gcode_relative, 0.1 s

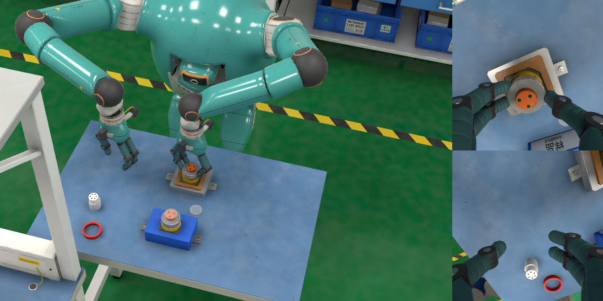R 507 -120 907, -1 1 -100, 40 92 0, 54, tips 0 -36 146, 12 35 147, -12 35 147. L 455 70 863, 0 -1 -100, 44 90 -1, 40, tips 0 28 145, 12 -29 146, -12 -29 146. Base. Camera 1608 408 2263, -66 -14 -74, -25 97 4

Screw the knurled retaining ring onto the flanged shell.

T1 G91 G1 X0.0 Y0.0 Z0.0 A0.0 B0.0 C0.0 S54.1
T2 G91 G1 X0.0 Y0.0 Z0.0 A0.0 B0.0 C-11.6 S25.8
